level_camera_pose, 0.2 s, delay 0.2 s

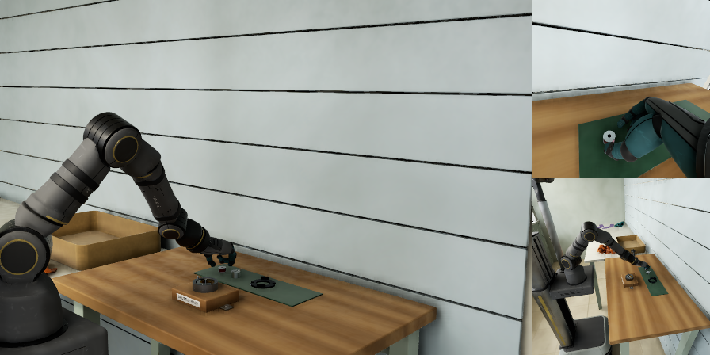R -113 458 1492, -1 79 62, 100 -2 4, 18, tips 13 18 104, 12 61 105, 5 36 62. Base. Camera 488, 0 16 99, 100 0 0
R472615623499579562600498504018t500500500i500500500m500500500 B500500500

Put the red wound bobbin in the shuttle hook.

R472618626499578562600498504018t499500500i500499500
